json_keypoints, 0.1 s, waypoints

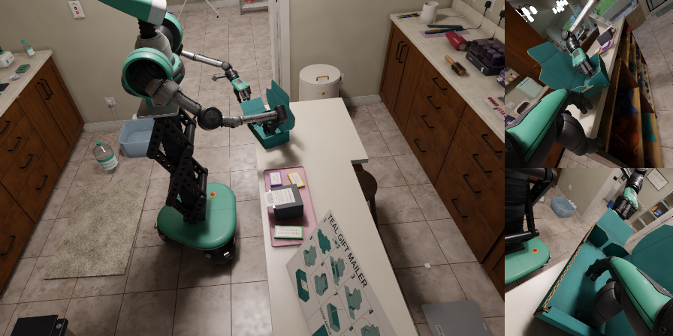R 483 -88 897, 1 1 -100, -35 93 0, 62, tips 15 7 124, 24 85 125, 6 83 125, -10 41 64, -22 40 58. L 359 187 930, 17 -25 -95, -51 81 -30, 56, tips 15 -11 125, 23 -83 126, 6 -81 125, -10 -40 66, -21 -39 59. Base. Camera 409 -1493 2007, -2 73 -68, 100 -5 -8
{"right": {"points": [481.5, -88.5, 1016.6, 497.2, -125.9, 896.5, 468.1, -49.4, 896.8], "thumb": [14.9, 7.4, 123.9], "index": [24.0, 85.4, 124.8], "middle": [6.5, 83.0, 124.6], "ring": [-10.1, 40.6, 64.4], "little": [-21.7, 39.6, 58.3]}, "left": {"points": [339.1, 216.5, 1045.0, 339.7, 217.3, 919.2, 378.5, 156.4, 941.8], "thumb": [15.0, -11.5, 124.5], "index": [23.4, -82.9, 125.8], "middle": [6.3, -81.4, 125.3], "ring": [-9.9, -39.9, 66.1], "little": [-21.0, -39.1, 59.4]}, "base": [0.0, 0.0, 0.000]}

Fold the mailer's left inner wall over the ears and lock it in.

{"right": {"points": [481.3, -90.3, 1005.0, 496.0, -127.5, 884.8, 467.2, -51.8, 885.1], "thumb": [14.8, 8.8, 124.2], "index": [23.5, 83.6, 125.4], "middle": [6.2, 84.3, 125.1], "ring": [-10.2, 40.6, 64.6], "little": [-21.4, 39.5, 58.4]}, "left": {"points": [347.1, 210.0, 1042.3, 354.7, 200.1, 918.0, 390.5, 146.4, 944.0], "thumb": [15.2, -14.8, 124.4], "index": [23.4, -78.0, 125.8], "middle": [6.4, -80.7, 125.3], "ring": [-10.0, -40.0, 66.1], "little": [-20.7, -39.1, 59.2]}, "base": [-0.1, 0.2, 0.001]}
